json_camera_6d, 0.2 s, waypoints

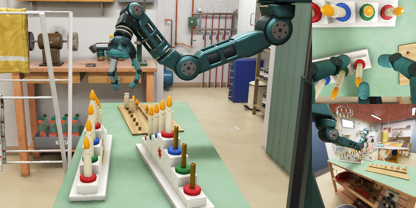R -116 -66 1200, -1 97 25, 44 -22 87, 50, tips 0 -33 152, 29 17 152, -29 17 152. Base. Camera 479, 1 -97 -25
{"arm": {"position": [-0.116, -0.066, 1.200], "rotation": [-0.897, -0.124, 0.423, 0.441, -0.223, 0.869], "gripper": 0.050, "thumb": [0.000, -0.033, 0.152], "index": [0.029, 0.017, 0.152], "middle": [-0.029, 0.017, 0.152]}, "base": [0.000, 0.000, 0.000]}

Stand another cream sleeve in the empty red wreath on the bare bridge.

{"arm": {"position": [-0.128, -0.074, 1.254], "rotation": [-0.846, -0.147, 0.512, 0.532, -0.209, 0.820], "gripper": 0.050, "thumb": [0.000, -0.033, 0.152], "index": [0.028, 0.016, 0.152], "middle": [-0.029, 0.016, 0.152]}, "base": [0.000, 0.000, 0.000]}
